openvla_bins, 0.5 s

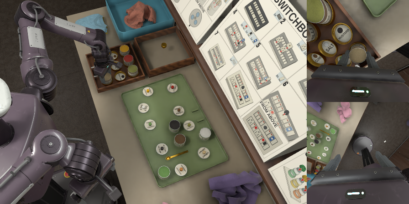R -156 230 827, -1 49 87, -58 71 -40, 110. L -243 -129 1530, -1 49 87, -42 79 -45, 51. Base. Camera 1327, 1 -49 -87

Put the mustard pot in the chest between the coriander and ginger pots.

128 128 128 128 128 128 255 131 124 118 128 128 128 157 128 128 128
